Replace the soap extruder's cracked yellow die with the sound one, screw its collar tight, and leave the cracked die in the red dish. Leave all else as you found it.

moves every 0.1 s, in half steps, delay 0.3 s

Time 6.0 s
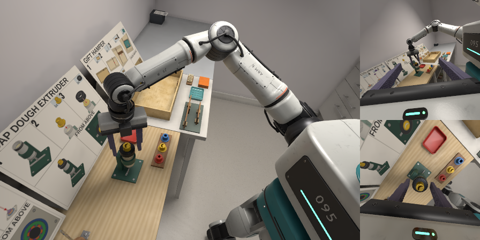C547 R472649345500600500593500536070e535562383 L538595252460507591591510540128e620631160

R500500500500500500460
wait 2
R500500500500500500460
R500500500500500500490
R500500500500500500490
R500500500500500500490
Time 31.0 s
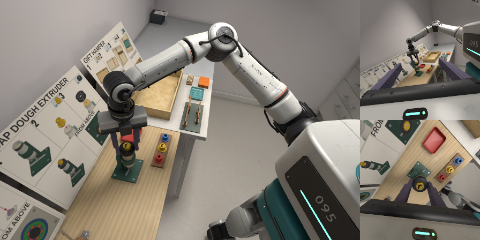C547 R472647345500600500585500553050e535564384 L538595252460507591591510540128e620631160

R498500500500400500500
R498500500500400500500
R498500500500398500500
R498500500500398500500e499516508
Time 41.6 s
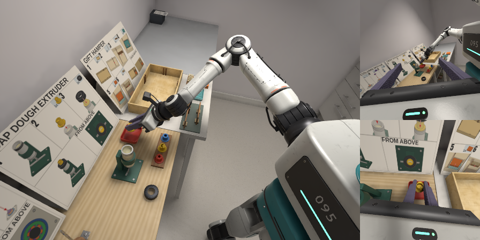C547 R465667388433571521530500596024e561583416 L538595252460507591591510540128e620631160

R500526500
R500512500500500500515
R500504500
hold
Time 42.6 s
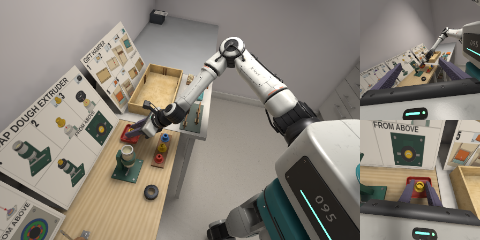C547 R465676388433571521529500596039e557584414 L538595252460507591591510540128e620631160

R542448497500480498500e612604549
R555456490500474498500e624646535
R575464487500468498500e631656508
R595476485502464498500
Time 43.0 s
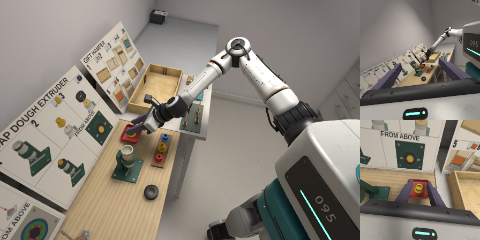C547 R468666388432572516522500597049e573595422 L538595252460507591591510540128e620632160

R606490478502462498500
R602508466501462496500
R592528456501464496500
R575538450501468496500e574538469
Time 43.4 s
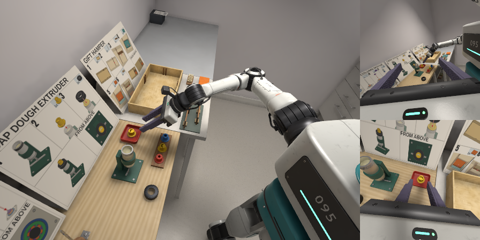C547 R486659384431573498498500600049e601623420 L538595252460507591591510540128e620631160

R550536459502476498500e544530474
R527528471500484498500
R513518483500490498500
R507510493
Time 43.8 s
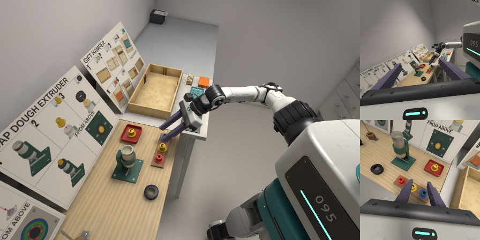C547 R504665375435574482473500596049e616631414 L538595252460507591591510540128e620631160

R502504498500498498500
hold
hold
hold
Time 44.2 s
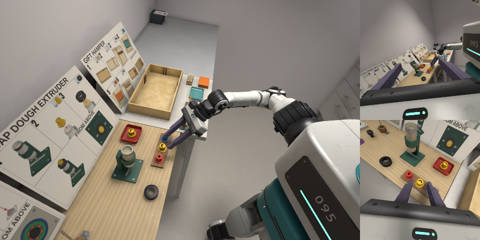C547 R506668371437575478467500594049e618631413 L538595252460507591591510540128e620631160

R487514496500500500493
R477528494
R472532493
R476528492
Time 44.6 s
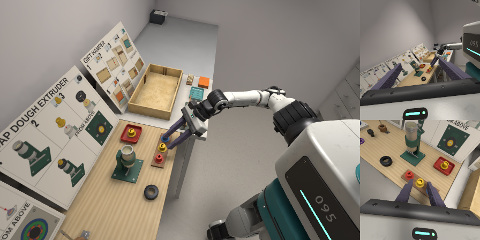C547 R506668371438575478466500594049e616631414 L538595252460507591591510540128e620631160

R485518495
R493508497
hold
hold
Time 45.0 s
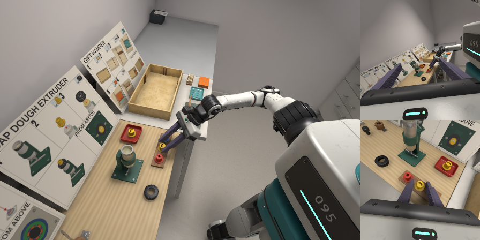C547 R501675370438575478466500594042e611632415 L538595252460507591591510540128e620631160

R500500500500500500460
hold
hold
hold
hold
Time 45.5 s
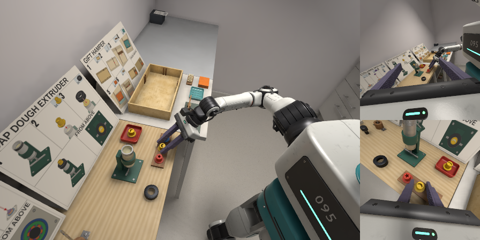C547 R500675370438575478466500594042e611632415 L538595252460507591591510540128e620631160

hold
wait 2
R500486500
R498470498
R493454493
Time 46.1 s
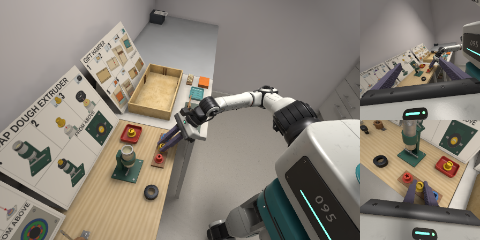C547 R500675370438575478466500594024e611632415 L538595252460507591591510540128e620631160

R483438487
R471424475e437464525
R459416464e414444529
R450416458e402422529
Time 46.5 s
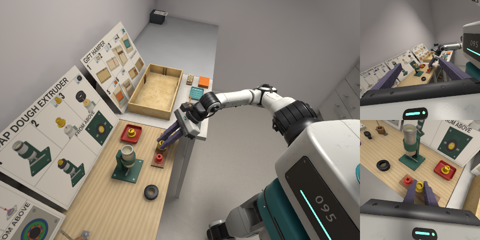C547 R498666368438575478466500594024e606630417 L538595252460507591591510540128e620631160

R445420455
R442424449
R438432446
R434452445
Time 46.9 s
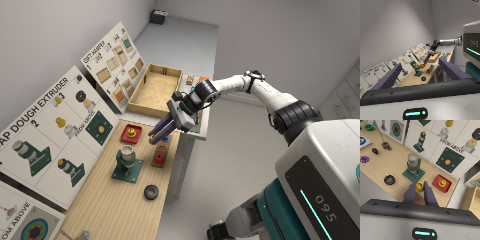C547 R488648360438575478467500594024e585613423 L538595252459507591591510540128e620631160

R435474444e426376462
R454498457e445430465
R473512474e468468477
R486512488
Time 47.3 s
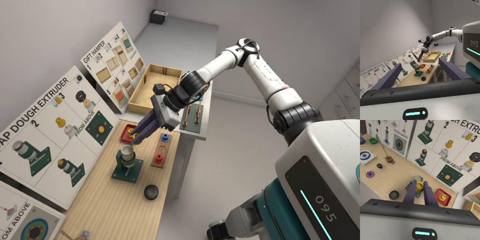C547 R474637348438575479467499594024e567581418 L538595252459507591591510540128e620631160

R495508495
R500504498
hold
hold
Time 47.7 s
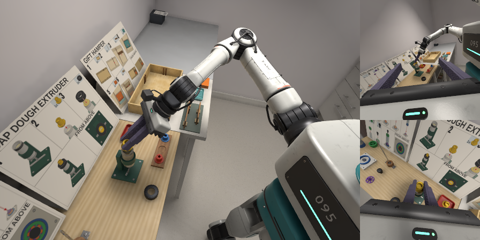C547 R470639344438575478467500594024e562576415 L538595252460507591591510540128e620631160

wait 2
R500510500
R500518500
R500518500
R500514500
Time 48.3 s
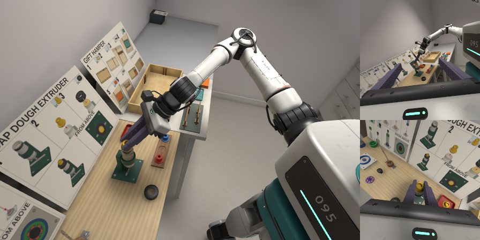C547 R470640344437575478466500594024e562576415 L538595252460507591591510540128e620631160

R500510500
R500506500
R500502500
hold
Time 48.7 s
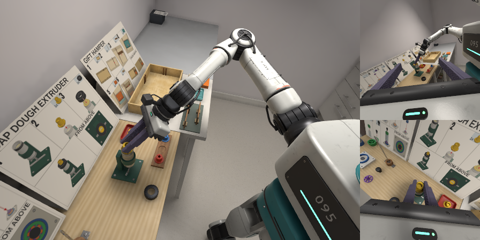C547 R470643344437575478467500594024e561577415 L538595252460507591591510540128e620631160

hold
R500502500500500500522
hold
hold
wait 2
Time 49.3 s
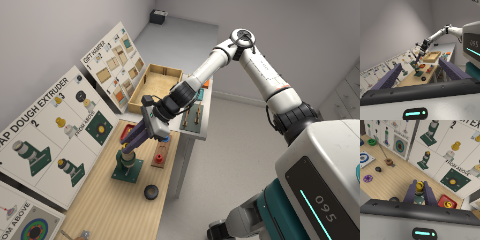C547 R470644344437575478466500594032e561577415 L538595252460507591591510540128e620631160

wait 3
R515482505
R532464509500500498529
R546458498502502489500
R555468478506504479500
